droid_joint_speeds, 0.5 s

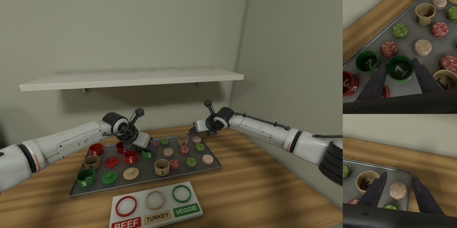R joints 81 42 -83 69 57 -44 -145, 766 -314 73, 77 3 -64, 4 -100 0, 60. L joints 89 5 -95 52 -93 48 8, 703 -56 52, 47 -40 -79, -65 -76 0, 59. Torso joints 343. Base. Camera 160 -23 466, 88 -22 -41, -24 -97 0

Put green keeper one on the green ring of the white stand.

[0.00, 0.00, 0.00, 0.00, 0.00, 0.00, 0.00, 0.53, 0.22, 0.18, -0.06, 0.79, -0.20, 0.12, 0.61, 0.56, 0.000, 0.000, 0.000, 0.000]
